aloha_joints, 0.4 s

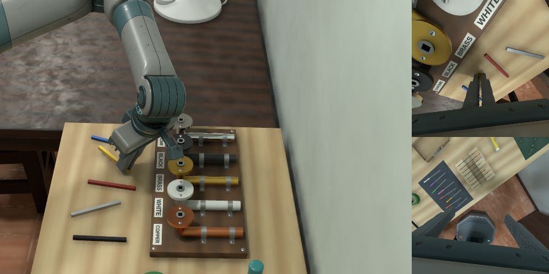R joints 109 10 -83 81 -73 102 -107, 602 21 249, 0 0 -100, 0 -100 0, 128. L joints 35 95 -42 121 101 -103 29, 288 540 25, -41 0 -91, 0 -100 1, 6. Torso joints 573. Camera 1007 -49 922, -49 57 -66, 72 69 6
[0.603, 1.655, -0.739, 2.118, 1.762, -1.790, 0.498, 0.04, 1.894, 0.181, -1.454, 1.408, -1.281, 1.787, -1.863, 1.00, 0.573]

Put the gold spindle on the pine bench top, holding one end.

[0.596, 1.655, -0.747, 2.116, 1.754, -1.775, 0.494, 0.00, 1.894, 0.180, -1.454, 1.407, -1.281, 1.787, -1.864, 1.00, 0.573]
